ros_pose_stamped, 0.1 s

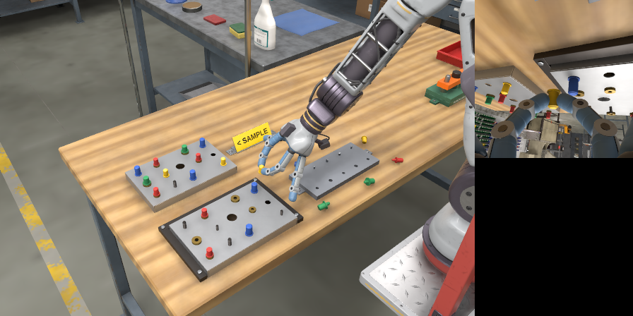R 699 213 67, 32 49 -81, -92 36 -14, 126, tips 18 -104 128, 18 101 130, -18 10 146, -18 -13 148. Camera 73 761 757, 64 -46 -62, -59 -80 -2
pose: {position: {x: 0.6992, y: 0.2126, z: 0.0668}, orientation: {x: -0.553, y: 0.774, z: 0.114, w: 0.287}}
gripper: {position: 0.1261}
thumb: {thumb_x: 0.0184, thumb_y: -0.1039, thumb_z: 0.1279}
index: {index_x: 0.0184, index_y: 0.1012, index_z: 0.1304}
middle: {middle_x: -0.0184, middle_y: 0.0102, middle_z: 0.1464}
ring: {ring_x: -0.0184, ring_y: -0.0127, ring_z: 0.1478}

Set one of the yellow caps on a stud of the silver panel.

pose: {position: {x: 0.6442, y: 0.2354, z: 0.0640}, orientation: {x: -0.627, y: 0.714, z: 0.176, w: 0.258}}
thumb: {thumb_x: 0.0184, thumb_y: -0.1040, thumb_z: 0.1278}
index: {index_x: 0.0184, index_y: 0.1040, index_z: 0.1276}
middle: {middle_x: -0.0184, middle_y: 0.0024, middle_z: 0.1436}
ring: {ring_x: -0.0184, ring_y: -0.0052, ring_z: 0.1452}
